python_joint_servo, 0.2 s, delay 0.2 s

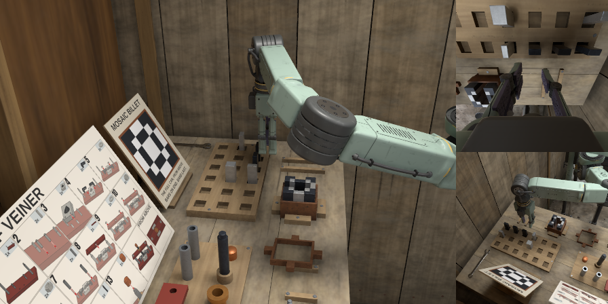R joints -31 111 80 103 67 95 106, 655 -191 105, -1 0 -100, -1 -100 0, 37. Torso joints 558. Base. Camera 541 889 675, 18 -86 -48, -98 -18 -4
arm.servo_j([-0.547, 1.938, 1.403, 1.798, 1.164, 1.650, 1.850])
arm.gripper.move(0.037)
torso.move(0.558)
base.move(0.000, 0.000, 0.000)

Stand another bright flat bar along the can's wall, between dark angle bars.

arm.servo_j([-0.248, 1.919, 1.512, 1.431, 1.231, 1.673, 1.937])
